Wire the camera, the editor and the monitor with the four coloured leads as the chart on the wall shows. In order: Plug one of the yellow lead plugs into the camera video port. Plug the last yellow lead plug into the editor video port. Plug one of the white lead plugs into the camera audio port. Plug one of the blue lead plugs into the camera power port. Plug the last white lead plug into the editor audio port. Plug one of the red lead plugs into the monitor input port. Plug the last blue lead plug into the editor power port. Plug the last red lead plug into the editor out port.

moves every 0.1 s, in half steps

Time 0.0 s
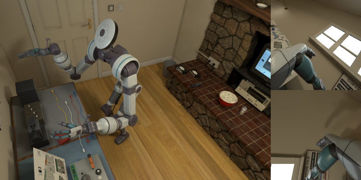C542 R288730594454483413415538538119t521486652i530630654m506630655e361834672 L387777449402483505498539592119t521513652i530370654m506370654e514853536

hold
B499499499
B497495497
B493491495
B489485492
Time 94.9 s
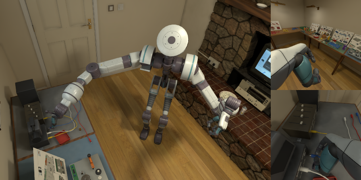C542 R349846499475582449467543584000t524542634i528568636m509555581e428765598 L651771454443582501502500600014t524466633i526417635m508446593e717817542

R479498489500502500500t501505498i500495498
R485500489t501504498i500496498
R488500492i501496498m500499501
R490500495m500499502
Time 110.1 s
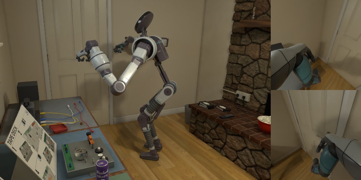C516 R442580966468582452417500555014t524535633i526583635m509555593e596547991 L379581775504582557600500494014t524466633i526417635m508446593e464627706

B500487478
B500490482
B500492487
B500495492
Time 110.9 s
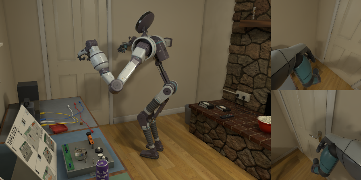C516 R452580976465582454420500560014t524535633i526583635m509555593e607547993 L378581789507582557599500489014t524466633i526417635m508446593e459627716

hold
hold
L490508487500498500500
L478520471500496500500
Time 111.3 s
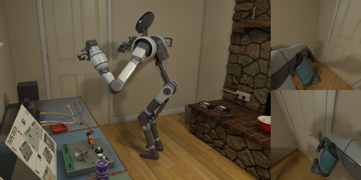C516 R452580977465582454420500560014t524535633i526583635m509555593e607547993 L377581789506582557599500489014t524466633i526417635m508446593e459627716

L465534450500492500500
L459542436500490500500
L455548426500488500500
L455554417500488500500
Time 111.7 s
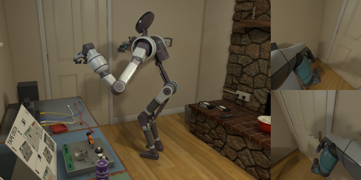C516 R452580976465582454420500560014t524535633i526583635m509555593e607547993 L370589777503582558600500495014t524466633i526417635m508446593e465630714

L457556414499488501500e534520499
L462558410499486501500
L464558410499486501500
L470560410500486500500
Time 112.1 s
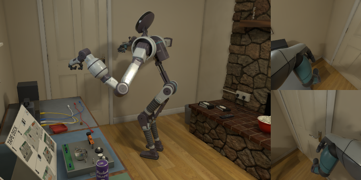C516 R452580976465582454420500560014t524535633i526583635m509555593e607546993 L361600760498582558600500503014t524466633i526417635m508446593e471634714

L474560409500486500500
L480560406497486500500
L486558405497488500500
L490560407499488501500
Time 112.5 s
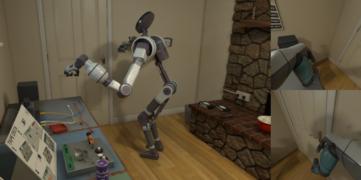C516 R452580976465582454420500560014t524535633i526583635m509555593e607546993 L357611743494582557599499511014t524466633i526417635m508446593e478636712

L493560407499486501500e530518504
L497560405499486501500
L503558405500486500500
L508560405499486499500
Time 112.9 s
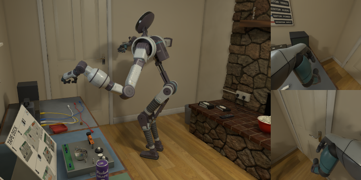C516 R452580976465582454420500560014t524535633i526583635m509555593e607547993 L356624722488581557598500521014t524466633i526417635m508446593e484639712

L512560406497486500500
L515558406497488500500
L521558406500488500500
L524558406500486500500
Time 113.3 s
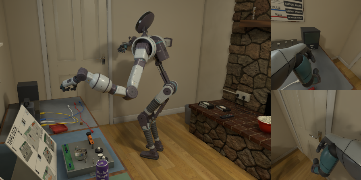C516 R452580976465582454420500560014t524535633i526583635m509555593e607547993 L358636703484582555596500529014t524466633i526417635m508446593e490640711

L531558408499486501500
L535554412497488500500
L534548422499488499500
L531540433499490499500
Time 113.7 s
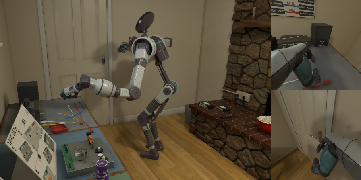C516 R452580976465582454420500560014t524535633i526583635m509555593e607547993 L364646687479582554593500536014t524466633i526417635m508446593e497641711

L525530451500492500500
L518520467
L510512484
L504504493497498500500
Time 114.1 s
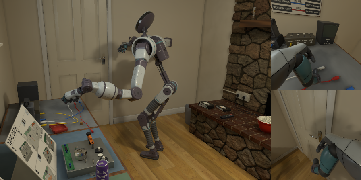C516 R452580976465582454420500560014t524535633i526583635m509555593e607547993 L368651677477581553592500540014t524466633i526417635m508446593e500642710

hold
hold
hold
L489512512500498500500
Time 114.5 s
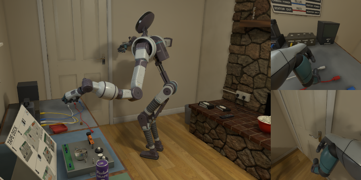C516 R452580976465582454420500560014t524535633i526583635m509555593e607547993 L369651677477582552591500541014t524466633i526417635m508446593e500642711

L478524523500494500500e489516523
L469536534500490500500e486522534
L468538536500490500500e488524536
L475540529500492500500
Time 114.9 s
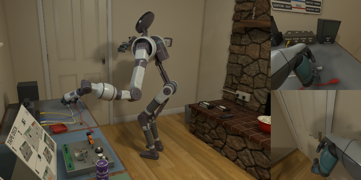C516 R452580976466582454420500560014t524535633i526583635m509555593e607546993 L363657683474582551589500546014t524466633i526417635m508446593e498646716

L486540517
L494530506500498500500
L499526501
L500520500
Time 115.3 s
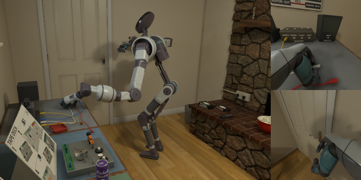C516 R452580976466582454420500560014t524535633i526583635m509555593e607547993 L361664685473582551588500547014t524466633i526417635m508446593e497648719

L500518500
L500510500
hold
Lt499500501
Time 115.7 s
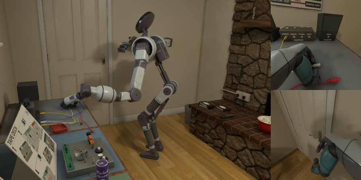C516 R453580977465582454420500560014t524535633i526583635m509555593e607547993 L361665685473582551588500547014t525466633i526417635m508446593e498648719

hold
Li500501501
L499506501t498500501
L499504504
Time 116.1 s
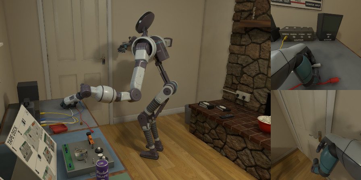C516 R453580977465582454420500560014t524535633i526583635m509555593e607547993 L361665685473582551588500547014t525466633i526418635m508446593e498648719

L497504506t499497500i500503500
Lt500496500i501505500
Li500505500
Lt500497501i500505500
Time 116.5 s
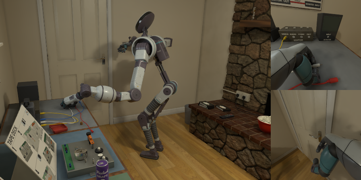C516 R452580977465582454420500560014t524535633i526583635m509555593e607547993 L361665686473582551588500547008t525463633i527422636m508446593e498648719

Li500505500
Lt500498500i501505500
L500504500t500497500i501505500
Lt499496500i501505500
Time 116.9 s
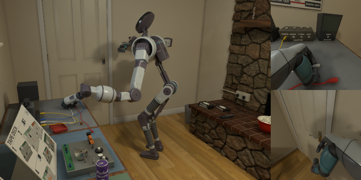C516 R452580977465582454420500560014t524535633i526583635m509555593e607547993 L361665686473582551588500547003t525461633i527428636m508446593e498648719

Lt499496500i500505500
Lt499499500i500501500
Lt499499499i500502498m500500499
Lt500496498i501505497m501500496
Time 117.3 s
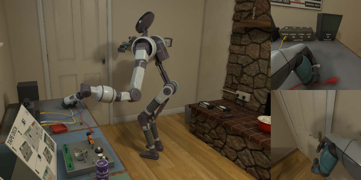C516 R452580977465582454420500560014t524535633i526583635m509555593e607547993 L361665686473582551588500547000t525459633i527430636m508446593e498648719

Lt500494497i501507496
Li501506497m500500496
L500498500t500493498i501506497m500500496
L500494500m500500496
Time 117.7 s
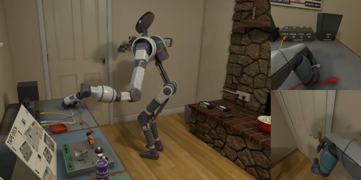C516 R452580976465582454420500560014t524535633i526583635m509555593e607547993 L361665686473582551588500547000t525458633i527432635m509446588e498648720

L500486500t500494498i501505498m500500496
L500478500t500496499i501504499m500500496
L500472500t500497499i500503499m500500496
L500468500m500499497
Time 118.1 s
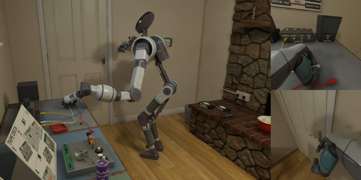C516 R452580976465582454420500560014t524535633i526583635m509555593e607547993 L361662686473582551588500547000t524458633i527432636m509446582e497647718

L500466500
L500468500i501503498m500499500
L500474500
L499482499
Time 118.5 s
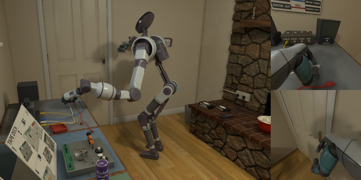C516 R452580976465582454420500560014t524535633i526583635m509555593e607547993 L361656686473582550588500547000t524458633i528432636m509445581e497646717

L499490499
L500496500
hold
hold
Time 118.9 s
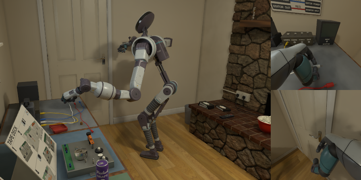C516 R452580976466582454420500560014t524535633i526583635m509555593e607547993 L361654686473582551588500547000t524458633i528432636m509445581e497646716

hold
L498492493499492501500
L495482485499484501500
L494470477499474504500
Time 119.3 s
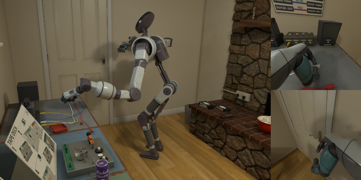C516 R452580976466582454420500560014t524535633i526583635m509555593e607547993 L361653684470582549586500552000t524458633i528432636m509445581e497646717

L491464472497468506500
L490464468496462504500t501496498i500504498
L488466466494460503500t501495498m500500499
L487470465494458503500i500505498m500500498
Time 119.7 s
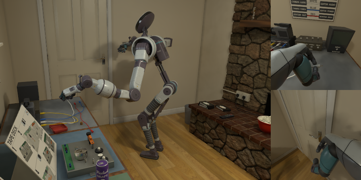C516 R452580976465582454420500560014t524535633i526583635m509555593e607547993 L358646678459582540573503568000t524458633i527432636m509445581e495648720

L485474463494458503500t501494497i501506497e470514537
L484480462493458504500t501493497
L484486462493458504500i501506497
L484492462493458502500m500500499
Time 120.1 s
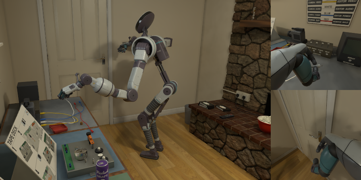C516 R452580976466582454420500560014t524535633i526583635m509555593e607546993 L355641669446581522548508587000t525458633i527432636m509445579e489651727

L484496462493458502500
L484502462492456500500
L482508464492456500500
L481512465492456500500
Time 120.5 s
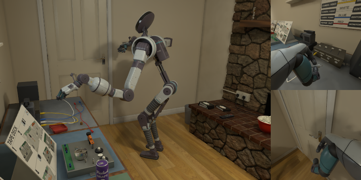C516 R452580976466582454420500560014t524535633i526583635m509555593e607546993 L352640661442581505524512596000t525458633i527432636m509445579e480652735

L482518464492458500500
L481522462493458499500
L481526462493458499500
L480532464491456497500e441482527
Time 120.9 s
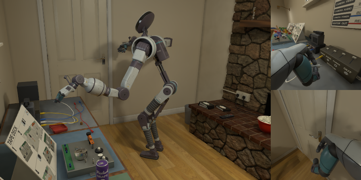C516 R452580976466582454420500560014t524535633i526583635m509555593e607546993 L348644652443581483493516598000t525458633i527432636m509445578e468650743

L480538466491456497500
L481538471491460497500
L485536475494466497500
L488528480496474499500
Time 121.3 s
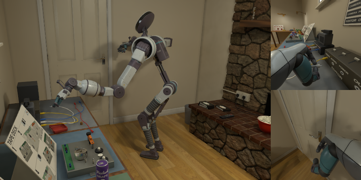C516 R452580976466582454420500560014t524535633i526583635m509555593e607547993 L345650645450580466470521593000t525458633i527432636m509445578e458646746

L491520486497482497500
Lt501494497i501505497
L500504497499496499500t501496498i500503498
Lt501497499i500502499m500500501
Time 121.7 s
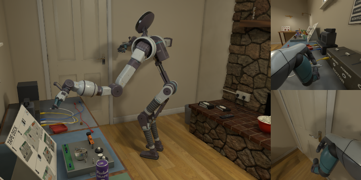C516 R452580976466582454420500560014t524535633i526583635m509555593e607547993 L344654643455580460460522589000t525458633i527432635m509445578e454643747

Lm500500502
hold
Lm500500502
hold
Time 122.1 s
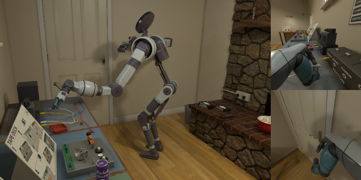C516 R452580976466582454420500560014t524535633i526583635m509555593e607547993 L344654643455580460460523589000t525458633i527431636m509445580e454643747

hold
L484504496500496500500
L467508491500492500500
L456510488500488500500
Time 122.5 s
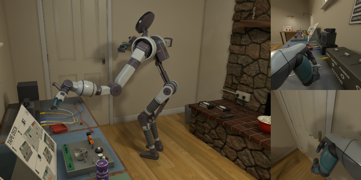C516 R453580976465582454420500560014t524535633i526583635m509555593e607547993 L342654642456580459458522588000t525458633i527431636m509445581e451641746

L459510488500490500500t501496498i501504498
L467504491499494501500t501495498m500500499
L476502491499496501500i501505498m500500498
L480500492t501494497i501506497
